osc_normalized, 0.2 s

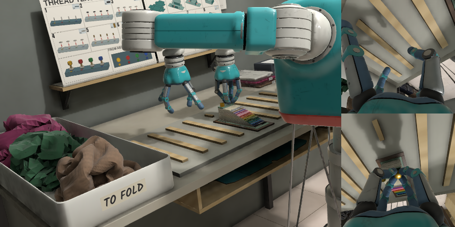R 431 -85 81, 0 -1 -100, -96 -28 0, 10, tips 0 -12 123, 11 0 123, 0 11 122, -12 0 123. L 462 148 125, 0 -1 -100, -21 -98 1, 57, tips 0 35 124, 97 0 108, 0 -36 123, -95 0 110. Base. Camera -318 1101 456, 63 -73 -27, -77 -62 -13

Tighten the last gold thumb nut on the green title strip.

[0.005, -0.002, 0.006, -0.002, 0.003, -0.683, 1.00, 0.000, 0.000, 0.000, 0.000, 0.000, 0.000, 0.000, 0.000, 0.000, -0.002, 0.000, 0.007, 0.000, 0.000, 0.000, 0.000, 0.000, 0.000, 0.08, 0.000, 0.000, 0.000, 0.000, 0.000, 0.000, 0.000, 0.000, 0.000, 0.000, 0.000, 0.000, 0.000, 0.000, 0.000]
